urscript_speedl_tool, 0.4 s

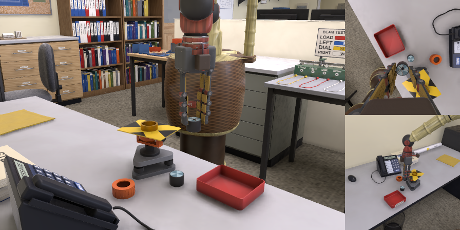R 56 250 775, 0 100 2, -91 1 -42, 38. Camera 441, 0 30 95, 100 0 0

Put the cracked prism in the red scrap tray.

speedl(in_tool([0.150, -0.105, 0.136, 0.00, 0.00, 0.00]), a=5)
rq_move(198)
